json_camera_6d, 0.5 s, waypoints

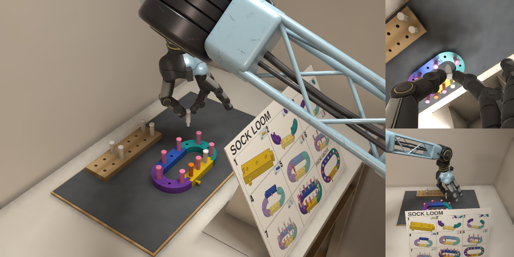R -13 -54 1208, 9 78 62, 95 -26 18, 9, tips 0 -18 175, 30 99 175, 0 14 178, -30 101 174. Base. Camera 823, 2 -81 -59
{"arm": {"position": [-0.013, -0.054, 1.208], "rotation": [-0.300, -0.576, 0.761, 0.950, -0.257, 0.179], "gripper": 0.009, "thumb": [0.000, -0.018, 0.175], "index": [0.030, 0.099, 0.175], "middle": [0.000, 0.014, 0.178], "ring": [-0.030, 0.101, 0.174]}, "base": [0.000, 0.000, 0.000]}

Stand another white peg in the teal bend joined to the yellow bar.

{"arm": {"position": [0.045, -0.004, 1.229], "rotation": [-0.425, -0.547, 0.721, 0.900, -0.339, 0.273], "gripper": 0.000, "thumb": [0.000, -0.010, 0.172], "index": [0.030, 0.095, 0.177], "middle": [0.000, 0.003, 0.174], "ring": [-0.030, 0.096, 0.176]}, "base": [0.000, 0.000, 0.000]}
